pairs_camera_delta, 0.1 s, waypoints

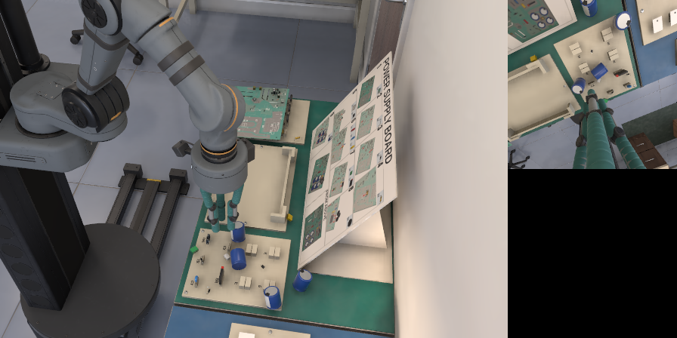R -63 106 1115, -1 69 72, 18 71 -68, 20. Base. Camera 1775, 0 -68 -73

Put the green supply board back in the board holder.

position x=+21 y=-104 z=+97 rotation rx=+0.5 ry=+1.0 rz=+0.8 | base forward=+0 left=+0 turn_left=+0.0
